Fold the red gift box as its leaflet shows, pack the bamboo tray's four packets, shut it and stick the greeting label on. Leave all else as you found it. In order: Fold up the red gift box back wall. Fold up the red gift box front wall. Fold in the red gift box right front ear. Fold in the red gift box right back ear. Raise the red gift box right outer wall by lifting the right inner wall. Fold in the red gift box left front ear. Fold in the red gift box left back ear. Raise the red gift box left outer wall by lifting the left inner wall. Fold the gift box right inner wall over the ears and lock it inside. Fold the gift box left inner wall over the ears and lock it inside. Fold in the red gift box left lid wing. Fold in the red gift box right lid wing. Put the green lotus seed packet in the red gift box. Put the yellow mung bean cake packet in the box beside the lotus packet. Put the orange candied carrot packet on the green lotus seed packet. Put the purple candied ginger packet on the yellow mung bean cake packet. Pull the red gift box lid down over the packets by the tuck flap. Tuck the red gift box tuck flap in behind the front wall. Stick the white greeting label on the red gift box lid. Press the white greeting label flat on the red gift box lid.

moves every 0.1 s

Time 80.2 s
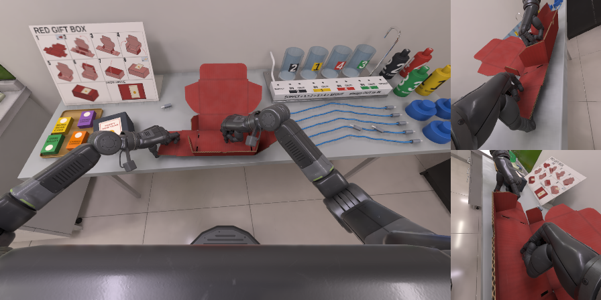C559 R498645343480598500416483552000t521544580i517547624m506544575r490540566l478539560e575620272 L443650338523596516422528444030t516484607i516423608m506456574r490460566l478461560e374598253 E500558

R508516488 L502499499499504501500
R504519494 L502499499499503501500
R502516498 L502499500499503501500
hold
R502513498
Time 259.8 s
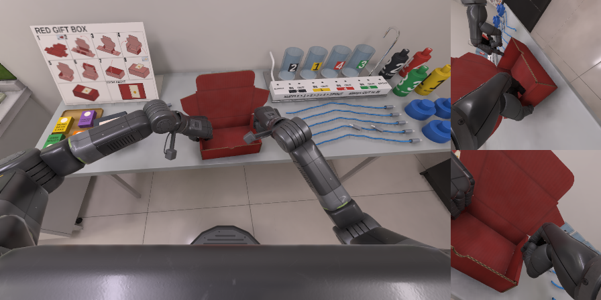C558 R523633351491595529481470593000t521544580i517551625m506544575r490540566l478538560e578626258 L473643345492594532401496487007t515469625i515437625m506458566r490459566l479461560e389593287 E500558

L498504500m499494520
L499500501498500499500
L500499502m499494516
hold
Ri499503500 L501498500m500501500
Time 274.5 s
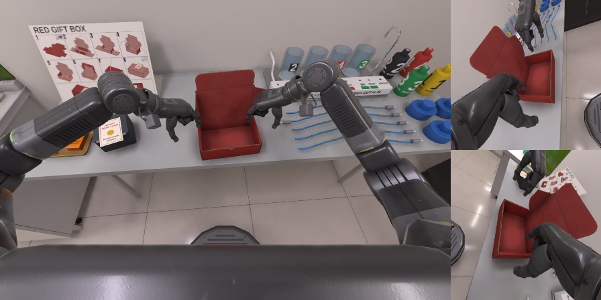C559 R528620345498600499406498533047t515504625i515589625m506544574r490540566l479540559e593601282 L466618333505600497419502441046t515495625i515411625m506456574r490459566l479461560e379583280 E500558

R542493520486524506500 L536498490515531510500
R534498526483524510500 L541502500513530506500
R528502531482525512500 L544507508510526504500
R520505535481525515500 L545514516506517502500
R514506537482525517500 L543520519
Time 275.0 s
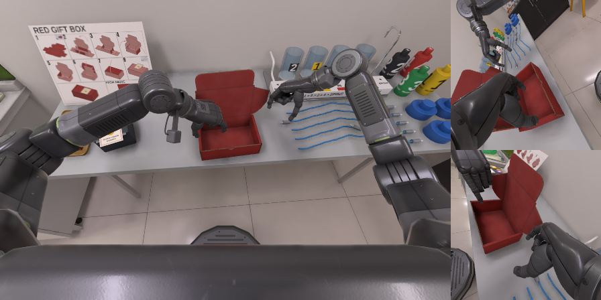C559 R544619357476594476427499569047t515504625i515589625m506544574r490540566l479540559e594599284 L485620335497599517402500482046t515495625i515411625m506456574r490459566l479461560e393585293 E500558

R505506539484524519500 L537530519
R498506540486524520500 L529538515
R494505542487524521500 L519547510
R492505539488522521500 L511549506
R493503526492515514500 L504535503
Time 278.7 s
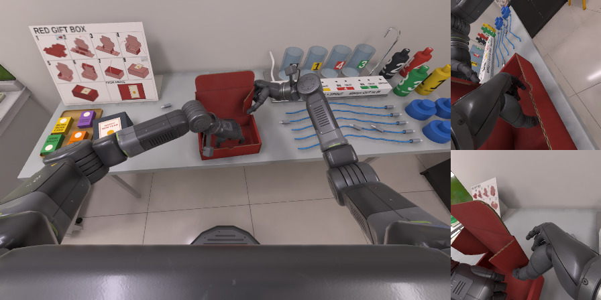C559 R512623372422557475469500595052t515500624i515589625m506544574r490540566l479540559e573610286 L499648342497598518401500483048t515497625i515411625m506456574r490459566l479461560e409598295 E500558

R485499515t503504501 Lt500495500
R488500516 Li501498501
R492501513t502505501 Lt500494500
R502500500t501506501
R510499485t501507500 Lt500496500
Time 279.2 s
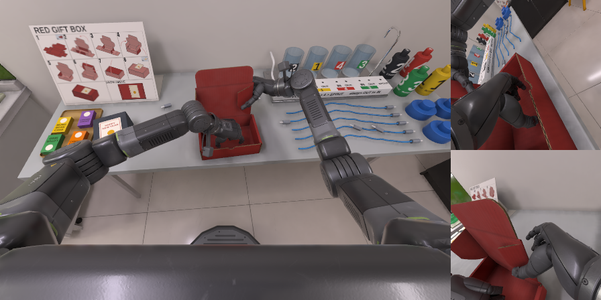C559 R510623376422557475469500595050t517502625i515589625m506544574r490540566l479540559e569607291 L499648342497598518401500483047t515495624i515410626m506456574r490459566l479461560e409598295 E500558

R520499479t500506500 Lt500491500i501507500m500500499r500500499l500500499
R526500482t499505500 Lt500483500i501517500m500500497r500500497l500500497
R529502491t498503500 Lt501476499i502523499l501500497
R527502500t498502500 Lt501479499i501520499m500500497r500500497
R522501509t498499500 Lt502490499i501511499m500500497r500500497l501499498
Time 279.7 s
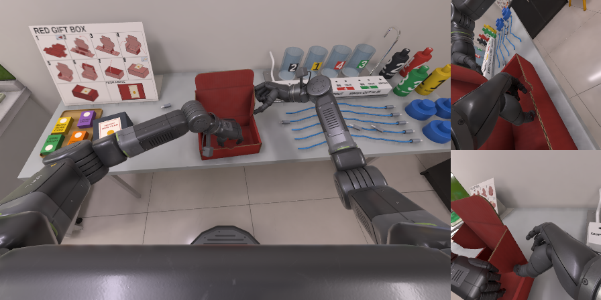C559 R522623371422557475470500595044t516507624i515589625m506544574r490540566l479540559e577611284 L500648343498598518401501483027t514482624i515423626m506456571r490459563l479461557e409598295 E500558

R516500512t499497500 Lt502501500i501501500m500500497l501500498
R509499509 Lt502506501i501496500m500500497r500500497l500500498
Lt501508501i500493500m500500497r499500497l500500498
Lt501510501i500492500m501500497
Lt501512501i500491500m500500499r499499499l500499499
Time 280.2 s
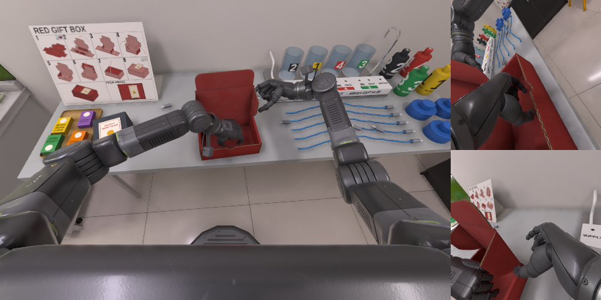C559 R525623373422557475470500595047t515505624i515589625m506544574r490540566l479540559e578608286 L500648342498598518401501484028t514481624i515420625m506456566r490459559l479460554e409598295 E500558

Lm500500501r500499501l500500501
R509497496t500502500i500497500 L496503498t501512501i500494500m500500503r500500503l500500502
R527493490t500508500i500491500m500500498r500500499l500500499 L495492498t502512501i500496500m500500504r500500503l500501503
R539489481504497497500t500502500i500496500m500499500r499500500l500499500 L495478497i500496500r500500503
R537486471511492493500i500501500m500500501 L497462496t501505500m500500503r500500502e491483507
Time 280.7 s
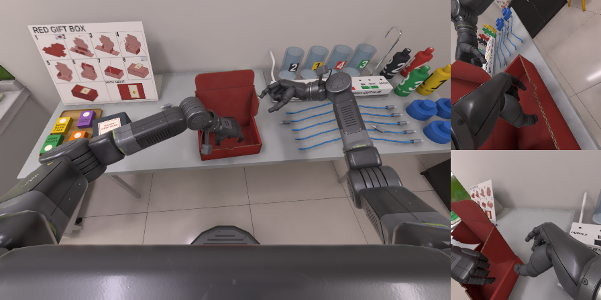C559 R536621368424560475467498595040t515509624i515584625m506543574r490540565l478539559e583608282 L499643341497598517401500483043t515493625i515413625m506456570r490459562l478461557e408597294 E500558

R527485462518487488500t500497500m500500501r500500501 L495455493t500503500i500498500m500500504r500501503l501501503
R518484456522483486500 L490452491i500498500r500501503
R510485453524482484500 L482456486r500500502l500500502
R505486451524482484500 L473461482m500500501r500500501
R498489451522481484500 L463470480499499500500r500500501
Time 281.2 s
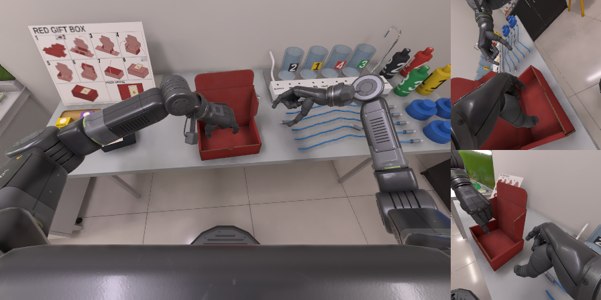C559 R544615347448584485441477577044t515506624i515587625m506544574r490540566l478539559e597609268 L491623336497598518401500483047t515495625i515411625m506456574r490460565l478461559e399588296 E500558

R489493451517479485500 L456476481499496500500
R478498451513479485500 L451483486498490499500
R469501452510479485500 L448489492496482498500
R464502451509479484500 L446492498495476497500
R463503451509479484500 L444494501494473497500
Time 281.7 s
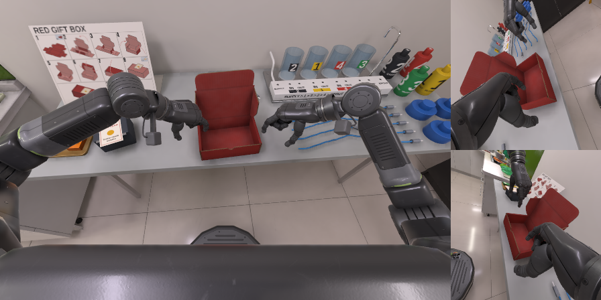C559 R532616324477597491413484546044t515506624i515587625m506544574r490540566l478539559e602608262 L467616332497599512409502458047t515495625i515411625m506456574r490460566l478461559e380582283 E500558

R471502461507484487500 L444494503495473497500
R485500478504491493500 L444495503495473497500
R496499493 L444495503495473497500
L445495503494473497500
L457495502495478497500
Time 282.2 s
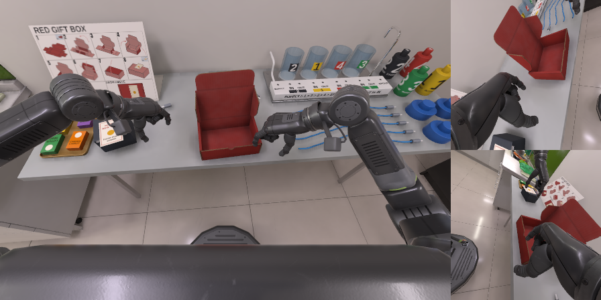C559 R527616317487599494407490535044t515506624i515587625m506544574r490540566l478539559e602608264 L440614333499600502437501423047t515495625i515411625m506456574r490460566l478461559e366574265 E500558

L476497501
hold
hold
hold
hold
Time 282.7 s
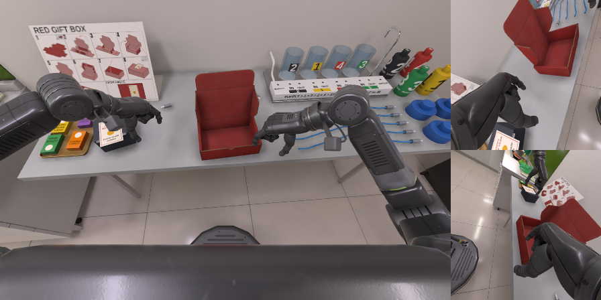C559 R527616317487599494407490535044t515506624i515587625m506544574r490540566l478539559e602608264 L436614333500600500441500419047t515495625i515411625m506456574r490460566l478461559e364571261 E500558

hold
L502499499
R501500500
hold
L501500500
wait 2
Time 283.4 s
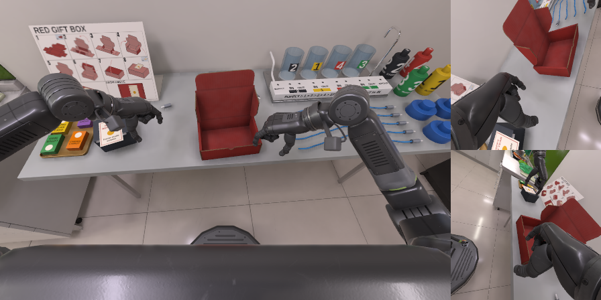C559 R527616317487599494407490535044t515506624i515587625m506544574r490540566l478539559e602608264 L437614333500600500441500419047t515495625i515411625m506456574r490460566l478461559e364572262 E500558

B500501500
B501506502
B502513504
L498499500500499500500 B503520506
R496499500 B505527508
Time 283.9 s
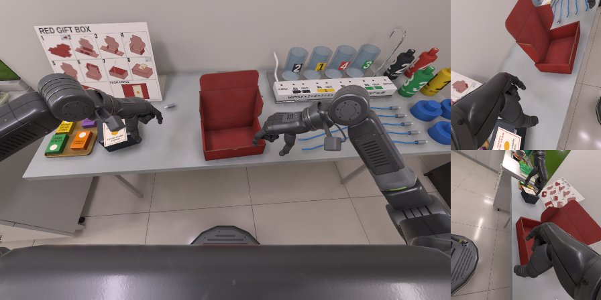C559 R527616317486599494407489535044t515506624i515587625m506544574r490540566l478539559e601608264 L436614333500600500442500419047t515495625i515411625m506456574r490460566l478461559e363572262 E500558

B506534510
B506539512
B507544513
B508549515
B508553516
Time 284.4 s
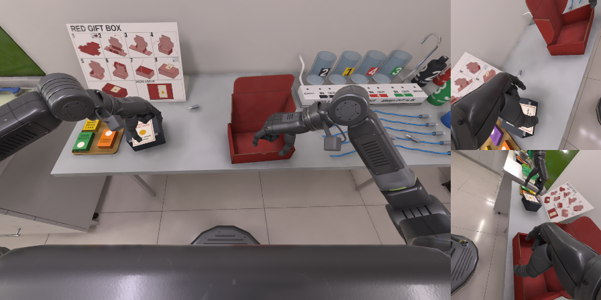C559 R527616317487599494407490535044t515506624i515587625m506544574r490540566l478539559e602608264 L436614333500600500442500419047t515495625i515411625m506456574r490460566l478461559e364572262 E500558

B509558518
B509561518
B510563519
B510565520
B510566520
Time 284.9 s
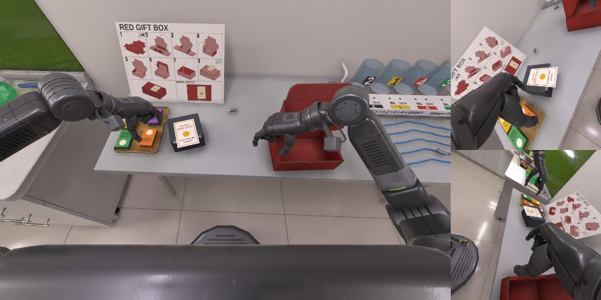C559 R527616317487599494407490535044t515506624i515587625m506544574r490540566l478539559e602608263 L437614333500600500442500419047t515495625i515411625m506456574r490460566l478461559e364572262 E500558

B510567520
B510567520
B510566520
B509563519
B509560518
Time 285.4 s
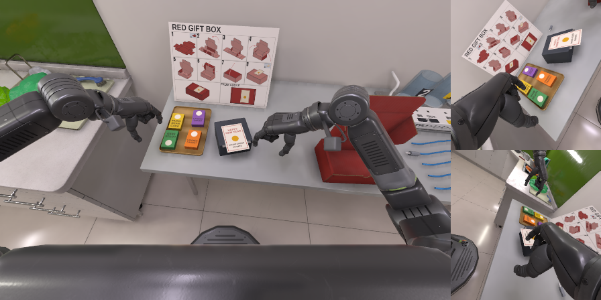C559 R528616317487599494407490535044t515506624i515587625m506544574r490540566l478539559e603608263 L437614333500600500442500419047t515495625i515411625m506456574r490460566l478461559e365572261 E500558

B509557517
B509554516
B508549515
B507544513
B506539512
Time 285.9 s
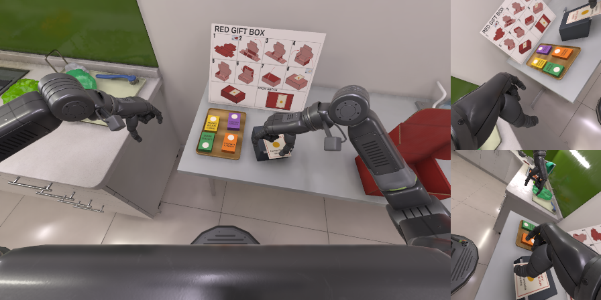C559 R528616317487599494407490535044t515506624i515587625m506544574r490540566l478539559e603608263 L437614333500600500442500419047t515495625i515411625m506456574r490460566l478461559e365572261 E500558

B505532510
B504526508
B503520506
B502513504
hold
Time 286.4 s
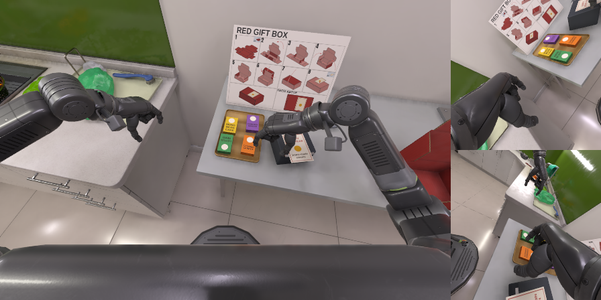C559 R528616317487599494407490535044t515506624i515587625m506544574r490540566l478539559e603608263 L437614333500600500442500419047t515495625i515411625m506456574r490460566l478461559e365572262 E500558

L502499499
hold
hold
hold
hold
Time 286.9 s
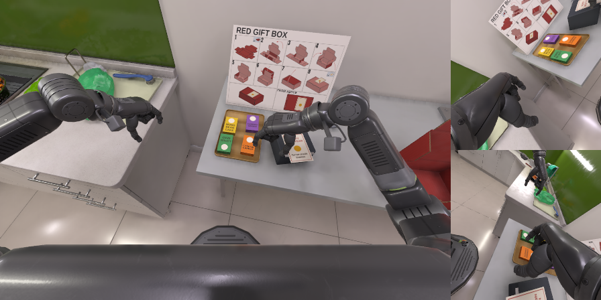C559 R527616317487599494407490535044t515506624i515587625m506544574r490540566l478539559e601608264 L436614333500600500442500419047t515495625i515411625m506456574r490460566l478461559e364572262 E500558

hold
hold
hold
R486508511501498498500
R470516523502495497500
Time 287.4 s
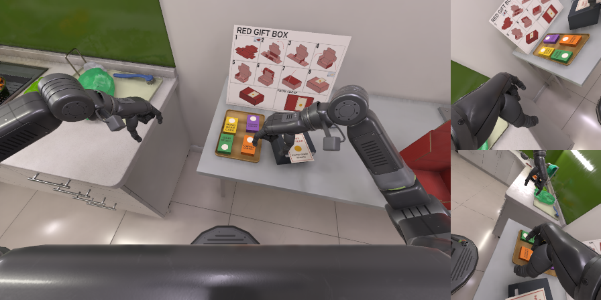C559 R526617318487599494407490535044t515506624i515587625m506544574r490540566l478539559e600609265 L437614333500600500442500419047t515495625i515411625m506456574r490460566l478461559e364572262 E500558

R459521532503493496500
R459521533503494495500
R459521531503494495500
R460521531504494495500
R461520530504494496500
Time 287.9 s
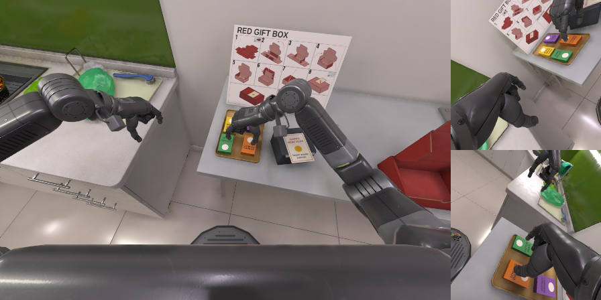C559 R507628334496600497403497524044t515506624i515587625m506544574r490540566l478539559e582610281 L437614333500600500442500419047t515495625i515411625m506456574r490460566l478461559e364572261 E500558

R463519529504494496500
R476513519
R490505508
hold
hold
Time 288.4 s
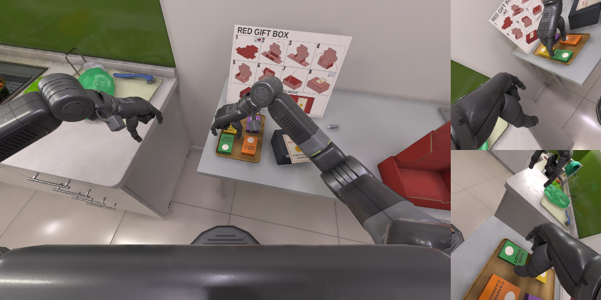C559 R497634342500600500402500518044t515506624i515587625m506544574r490540566l478539559e572609288 L437614333500600500442500419047t515495625i515411625m506456574r490460566l478461559e365572261 E500558

hold
hold
R501510499
R501520499
R501525499
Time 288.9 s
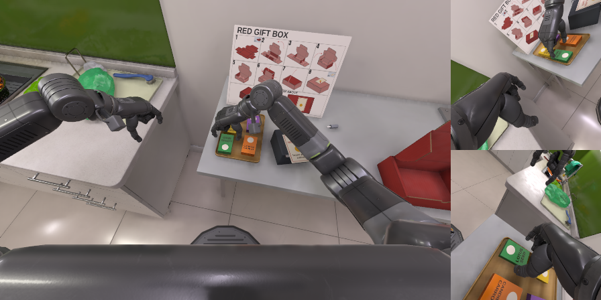C559 R497637342500600500402500519044t515506624i515587625m506544574r490540566l478539559e572610286 L437614333500600500442500419047t515495625i515411625m506456574r490460566l478461559e365572261 E500558

R501520499
R501517499
R501515499
R501509499
R501503499
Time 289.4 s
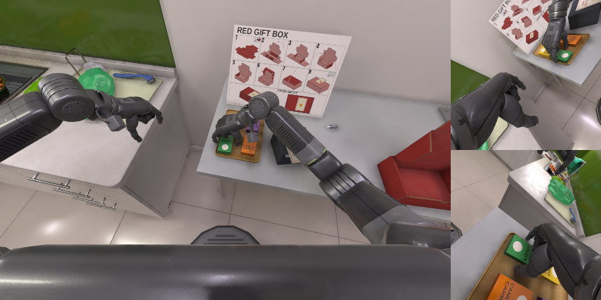C559 R497646342500600500402500519044t515506624i515587625m506544574r490540566l478539559e571613284 L437614333500600500442500419047t515495625i515411625m506456574r490460566l478461559e365572261 E500558

hold
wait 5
Rt500505500i500494500
Rt500511500i500488500
Rt500512500i500487500
Rt500510500i500495500
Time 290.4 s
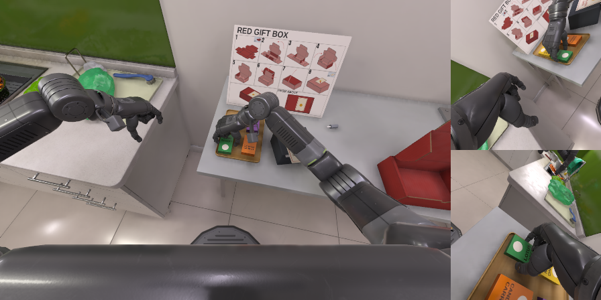C559 R497646342500600500402500519032t515515625i515579625m506544574r490540566l478539559e571613284 L437614333500600500442500419047t515495625i515411625m506456574r490460566l478461559e365572261 E500558

R502499499t500498500
Rt501503499i501494499m500500498r500501498l501501499
Rt501508498i501487498m500500497r500500497l501501497
Rt501511498m500500497
R501492499t500514498i501485498m500500497r500500497
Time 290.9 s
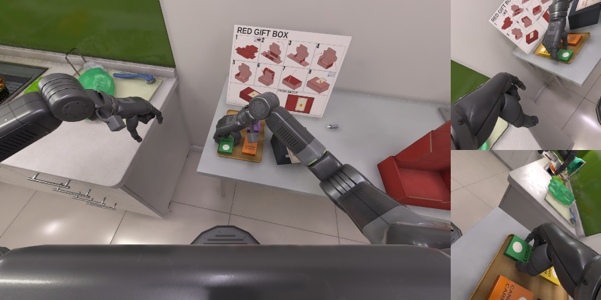C559 R497646342500600500402500519029t515516624i515576625m506544572r490540564l479540557e572613284 L437614333500600500442500419047t515495625i515411625m506456574r490460566l478461559e365572261 E500558

R501481499i501485498m500500497r500500497l500500498
R501470500t500515498m500500497l500500498
R501466500m500500497r500500497l500501498
R501472499t501515498m500500497r500500497l500501498
hold
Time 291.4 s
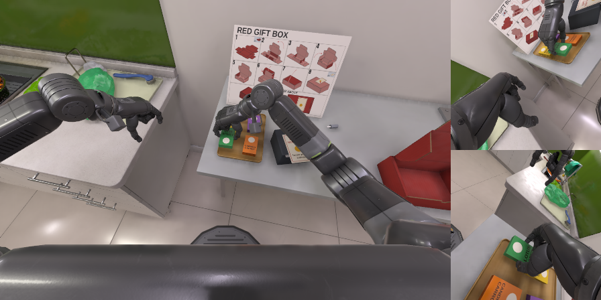C559 R497634342500600500402500519029t515516624i515576625m506544567r490540560l479540554e572609287 L437614333500600500442500419047t515495625i515411625m506456574r490460566l478461559e365572261 E500558

Rm500500497r500501497l500501498
R501499499
hold
R504497498m500501498r499501499l500501499
R521489496500503500500
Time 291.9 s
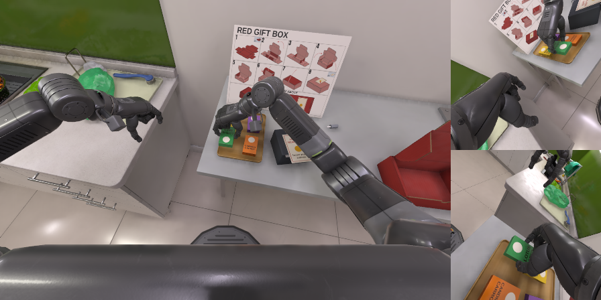C559 R497633342500600500402500519029t515516624i515576625m506544564r490541557l478542552e572609288 L437614333500600500442500419047t515495625i515411625m506456574r490460566l478461559e365572261 E500558

R541481493500506500500
R555476491500508500500r500502499
R558477490500509500500
R558482491500513500500e539496475
R559488491500516500500e539497469
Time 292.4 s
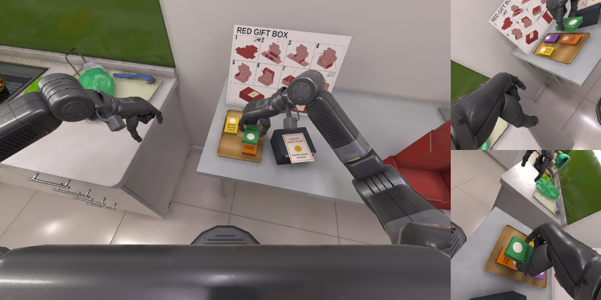C559 R520624338500600501405500532029t515516624i515576625m506545563r490543556l478542551e590607279 L437614333500600500442500419047t515495625i515411625m506456574r490460566l478461559e364572261 E500558

R560493490500519500500e540496464
R560496490499519500500e539493462
R561497489499520500500e538490460
R562497490500519500500e536487459
R561497490500519499500e533485459
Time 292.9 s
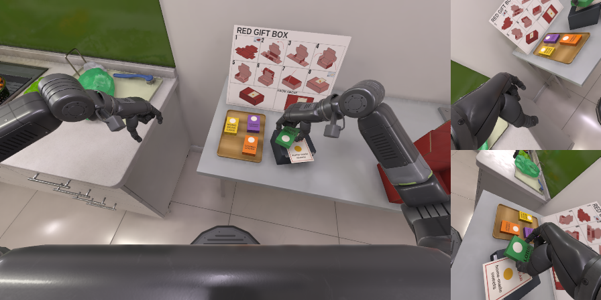C559 R550622333499600500421499561029t515516624i515576625m506545563r490543556l478542551e608603260 L437614333500600500442500419047t515495625i515411625m506456574r490460566l478461559e364572261 E500558

R561496490500519499500e529482459
R559496488500520500500
R558497484500520500500
R553499476499520500500e519481450
R548499467499519499500e511489445
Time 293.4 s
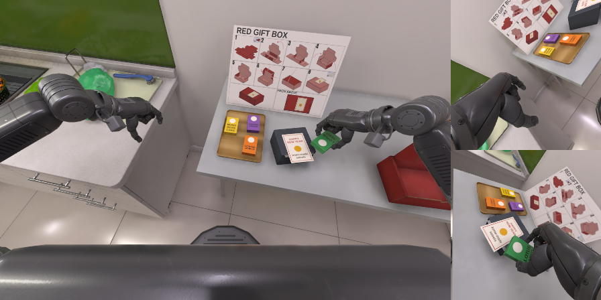C559 R578621326499600501445499583029t515516624i515576625m506545563r490543556l478542551e621594238 L436614333500600500442500419047t515495625i515411625m506456574r490460566l478461559e364572262 E500558

R545500461500519499500e499501442
R544500458500520499500
R544500457499520500500
R544501457499520500500
R545501458499520499500
